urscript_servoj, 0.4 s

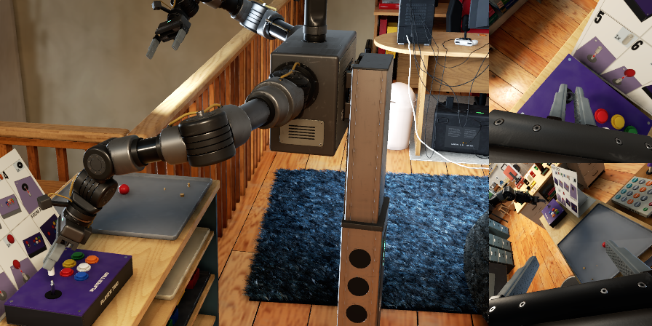R joints 98 47 -67 92 -67 36 -84, 569 -179 1298, 8 82 -57, 87 -33 -36, 110. L joints 103 82 -119 90 -46 -18 -57, 514 682 1000, 49 26 -83, 47 -88 0, 13. Torso joints 819. Camera -294 1952 1784, 25 -90 -36, -96 -27 0
servoj([1.7035, 0.8197, -1.1760, 1.6001, -1.1678, 0.6258, -1.4719]) # right
rq_move(0) # right
servoj([1.7914, 1.4286, -2.0771, 1.5773, -0.7975, -0.3074, -1.0013]) # left
rq_move(225) # left
set_torso([0.819])

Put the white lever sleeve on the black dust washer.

servoj([1.7037, 0.8193, -1.1764, 1.5992, -1.1680, 0.6263, -1.4724]) # right
servoj([1.7704, 1.4220, -2.0834, 1.5626, -0.7735, -0.3011, -1.0017]) # left
rq_move(255) # left
